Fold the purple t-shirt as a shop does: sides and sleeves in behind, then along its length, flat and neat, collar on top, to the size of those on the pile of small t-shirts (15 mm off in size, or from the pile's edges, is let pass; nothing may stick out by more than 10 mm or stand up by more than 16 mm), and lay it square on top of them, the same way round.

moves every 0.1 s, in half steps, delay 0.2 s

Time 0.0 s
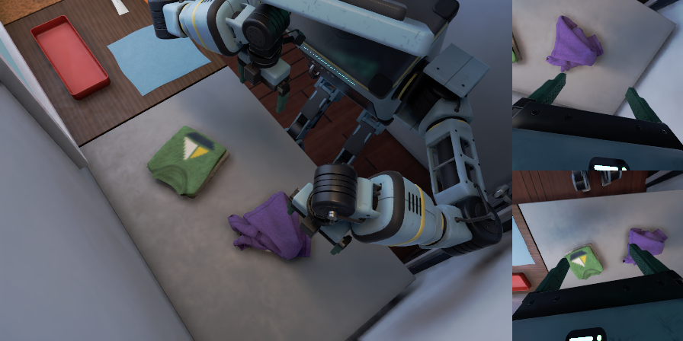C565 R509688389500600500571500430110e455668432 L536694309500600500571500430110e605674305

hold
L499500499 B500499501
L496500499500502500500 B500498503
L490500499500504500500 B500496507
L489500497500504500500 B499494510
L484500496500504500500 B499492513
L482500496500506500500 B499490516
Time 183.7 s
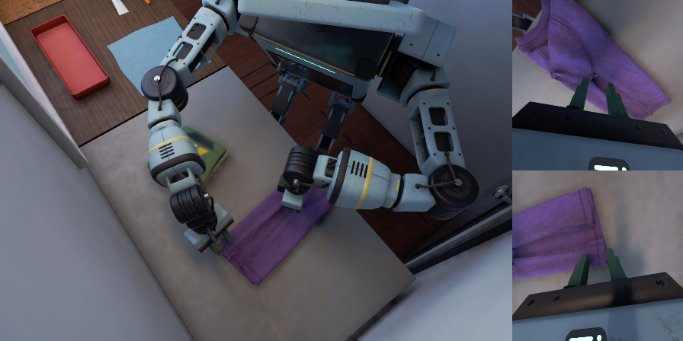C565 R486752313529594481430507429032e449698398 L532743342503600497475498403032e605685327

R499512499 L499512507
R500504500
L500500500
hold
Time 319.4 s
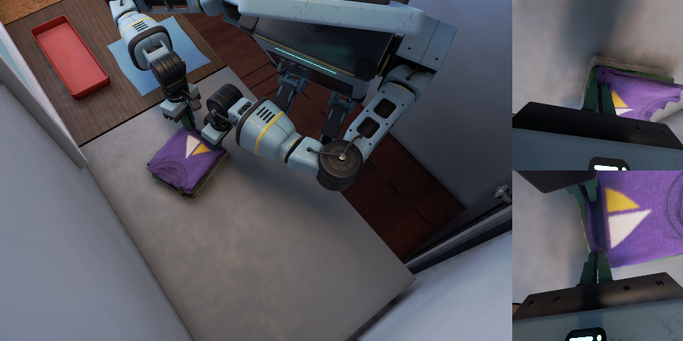C565 R458748401516597479446491416005e410696479 L478746387484599500446491417005e552693346

R497504497
L499506496500500500508
hold
L499506499
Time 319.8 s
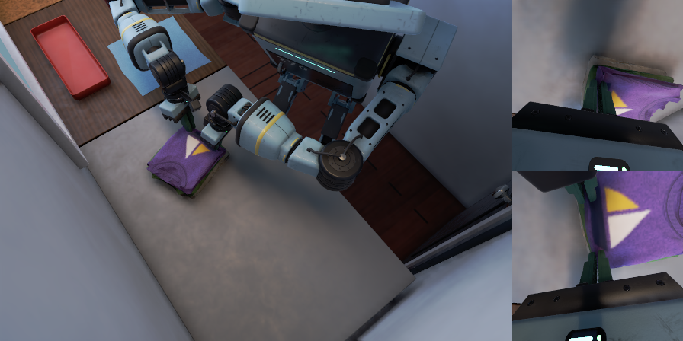C565 R458748401516597479446491416005e410696479 L478746387483599500446491417005e552693346

hold
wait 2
R499502499503500500500 L500504497500498500490
R499500499 L500500497501498499500
R499496499503502500500 L499498499503500497500
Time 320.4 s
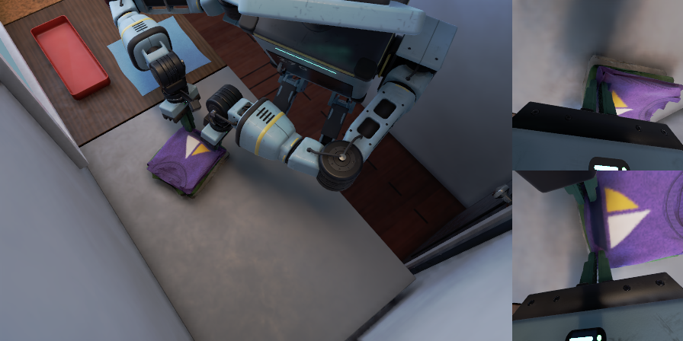C565 R458748401516597479446491416005e410696479 L478746387483599500445491417006e552694345

R499492501503502497500 L499496501503500497500
R500494503504500496500 L500494503503500497500
R501496504506500497495 L501494504504500499500
R504496507504500499500 L504498507506500497500
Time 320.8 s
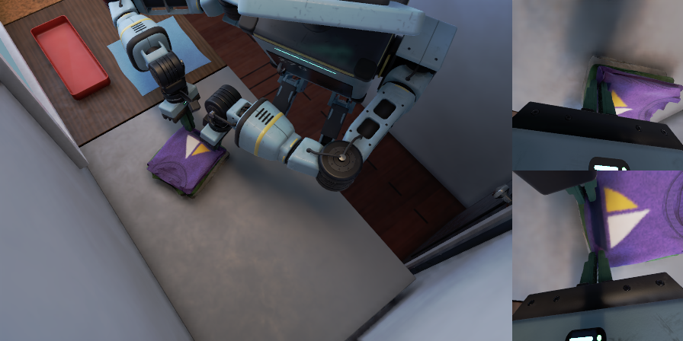C565 R458747401517597482445494417004e410696478 L478746387485599502446493416005e552693346

R506496508503500497500 L506498508506500497500
R506498511504500496500 L506498511504500496500
R506500511506500497500 L506500511504500496500
R504500510 L506500511
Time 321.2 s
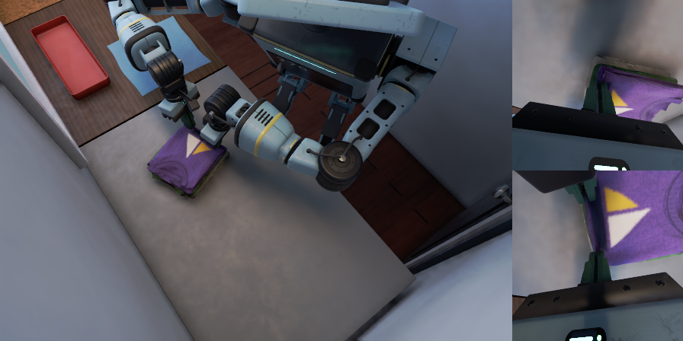C565 R459746402519597485445497416003e410696478 L479745388487599506446497416005e552694346

R504500510 L506500508503500500500
R504502510501500499500 L506500508501500499500
R506502508503500497500 L504502510501500499500
R504502507 L503502508501500499500
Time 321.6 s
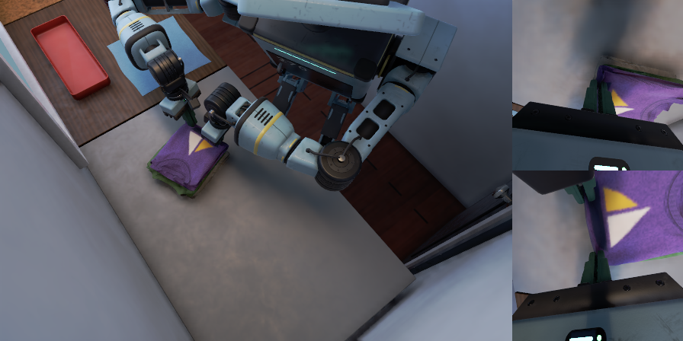C565 R460745404520597487445500416003e410696479 L480745391488599508446500416005e552694346

R503500506 L503502506
hold
hold
hold
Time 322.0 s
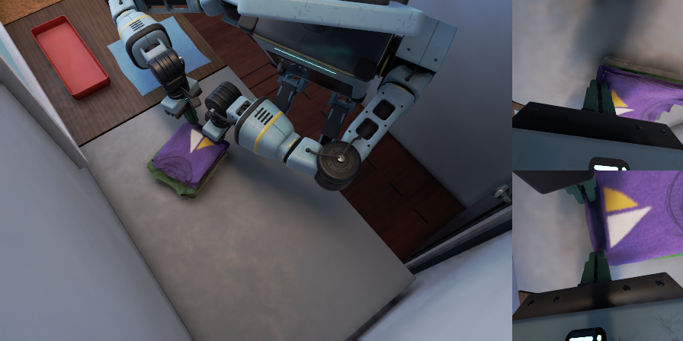C565 R461746406521597488445502416003e410696479 L481745392489599509446501416005e551695346

R500502500500500500514 L500500500500500500514
L500500500500500500511
hold
L500500500500500500497
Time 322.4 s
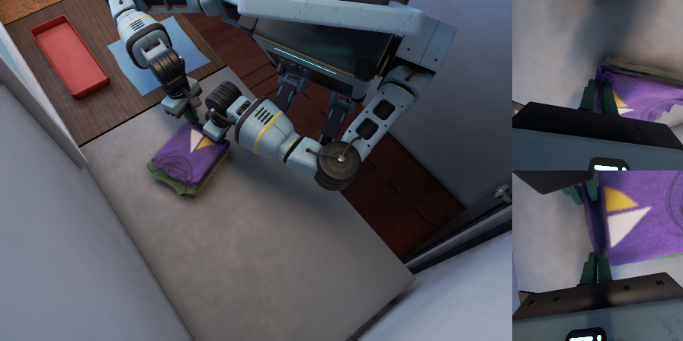C565 R461746406521597488445502416012e410696479 L481745392489599509446501416018e551695346

hold
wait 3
R501480501499500501500 L500480500
R501460501 L500460500499500501500
R497456497500500503500 L499456496497500503500e500468497
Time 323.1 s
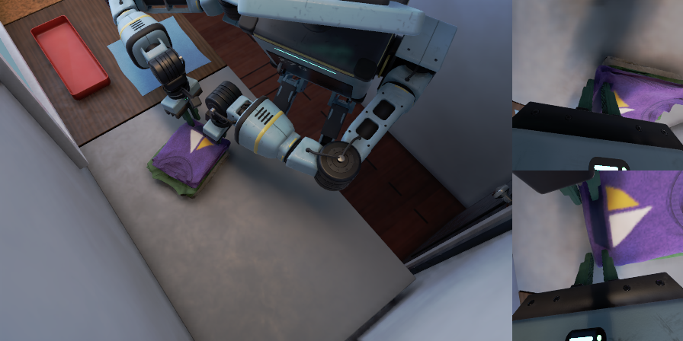C565 R461746406521597488445502416017e410696480 L481744393489599509446501416015e551695346

R493462487 L494462489500500503500
R484468473 L487468476
R480474466501500501500 L481474468501500501500
R485484475 L487484479
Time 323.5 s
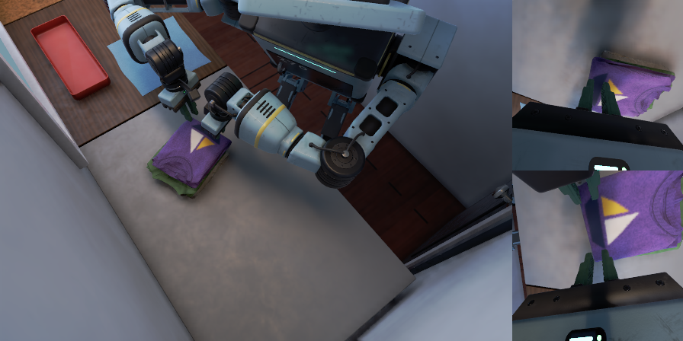C565 R460736405520597488445500416017e409693478 L480735391487599508445500416015e551689346

L496494493
hold
hold
R491500489500500503483e500494489 L494502486500500500485
